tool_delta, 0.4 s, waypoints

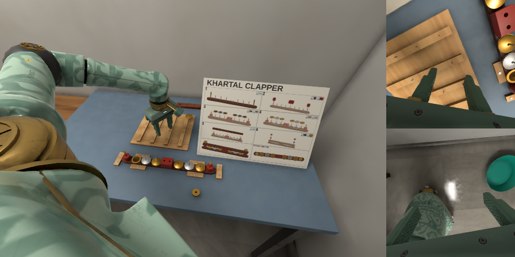R 353 638 -424, -1 100 -1, 1 -1 -100, 110. L -118 507 491, -1 100 1, -73 0 -68, 48. Base. Head 43 46. Camera 1402, 0 72 70, 100 0 0

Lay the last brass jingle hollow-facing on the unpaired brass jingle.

R500500500 L472418509501499551500 E499500
